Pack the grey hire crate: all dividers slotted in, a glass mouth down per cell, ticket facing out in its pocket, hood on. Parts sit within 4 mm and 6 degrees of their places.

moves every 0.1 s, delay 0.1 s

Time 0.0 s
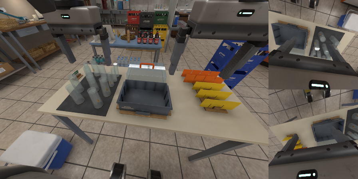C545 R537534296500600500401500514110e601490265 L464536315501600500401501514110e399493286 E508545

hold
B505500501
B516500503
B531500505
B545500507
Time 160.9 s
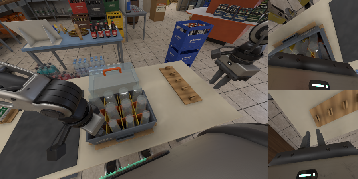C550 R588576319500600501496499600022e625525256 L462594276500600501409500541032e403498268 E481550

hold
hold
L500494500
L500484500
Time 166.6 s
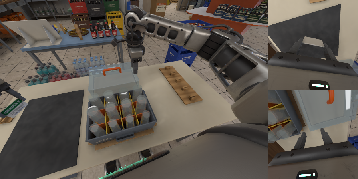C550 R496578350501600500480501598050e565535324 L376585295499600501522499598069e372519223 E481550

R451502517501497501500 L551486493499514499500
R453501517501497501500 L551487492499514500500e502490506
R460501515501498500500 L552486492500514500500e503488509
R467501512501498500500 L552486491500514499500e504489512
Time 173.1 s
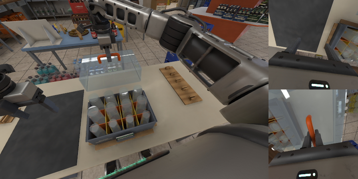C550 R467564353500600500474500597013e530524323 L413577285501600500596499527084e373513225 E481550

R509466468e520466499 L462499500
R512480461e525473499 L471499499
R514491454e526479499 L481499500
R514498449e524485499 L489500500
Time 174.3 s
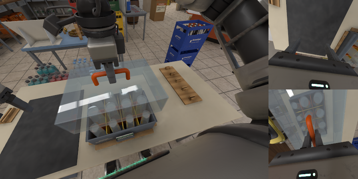C550 R481550301500600501474499597013e550506322 L393577284500600501596500527084e372518215 E481550

R500506499
R500502500
hold
hold
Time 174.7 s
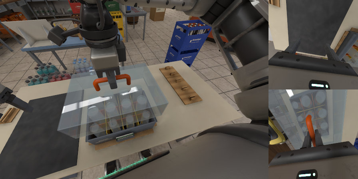C550 R482554299500600500474500597013e550508323 L393577284500600501596500527084e372518215 E481550

hold
R499505499
R499513498
R500522499
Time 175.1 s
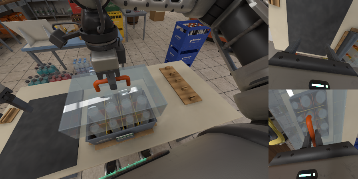C550 R482556299500600500474500597013e550508323 L393577284500600501596500527084e372518215 E481550

R500528500e500512503
R500527500e499510502
R500522499
R500515499
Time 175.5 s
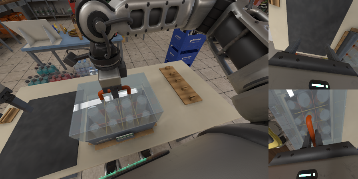C550 R481568299500600500474500597013e549513324 L393576284500600501596500527084e372517215 E481550

R500510500
R500508500
R501508500
R500507500
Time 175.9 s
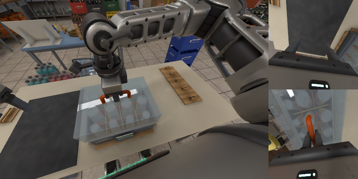C550 R482573299500600500474500597013e549516325 L393576284500600501596500527084e372517215 E481550

R500505500
R500502500
hold
hold
R500501500500500499527
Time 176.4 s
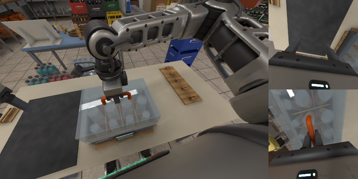C550 R482575299500600500474500597013e549517325 L393576284500600501596500527084e372518215 E481550

hold
hold
hold
R500495500
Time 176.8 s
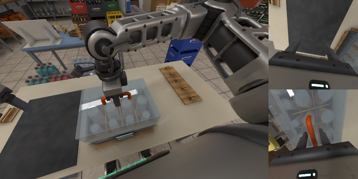C550 R482576299500600500474500597040e548517325 L393576284500600501596500527084e372518215 E481550

R500487500
R503476501
R508465503
R518465507
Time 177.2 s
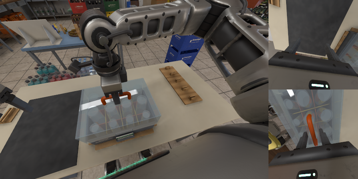C550 R482572299500600500474500597040e549515324 L393576284500600501596500527084e372518215 E481550

R532476513
R543486515
R546489513
R546489508e549500486
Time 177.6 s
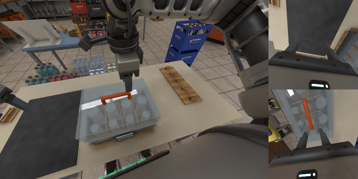C550 R492559303500600500474500597040e564511322 L393576284500600501596500527084e372518215 E481550

R546489504
R542490501
R535492499
R526494498
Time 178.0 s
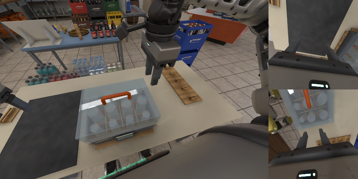C550 R515554306500600500474500597040e585512315 L393576284500600501596500527084e372518215 E481550

R518496498
R511497499500500500500
R505498500
R502499500
